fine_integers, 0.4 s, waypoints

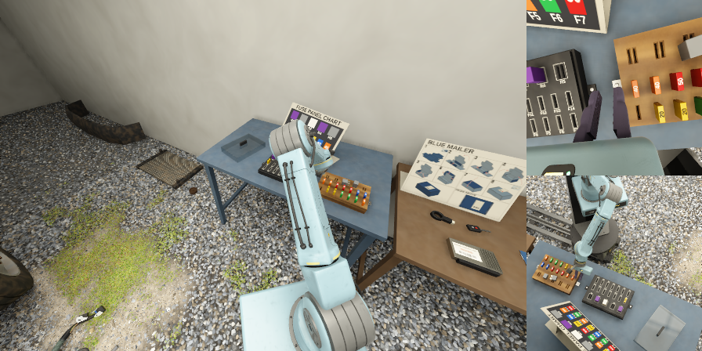R 633 -262 98, 42 -38 -82, -67 -74 0, 19. Base. Head -11 43. Camera 21 167 713, 72 -15 -68, -20 -98 0
63304,-26244,9752,26276,-10056,8209,1864,0,0,0,-2007,7492

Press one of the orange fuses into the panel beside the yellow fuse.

60719,-29122,8318,26269,-10006,8316,1865,-40,-41,4,-1979,7489
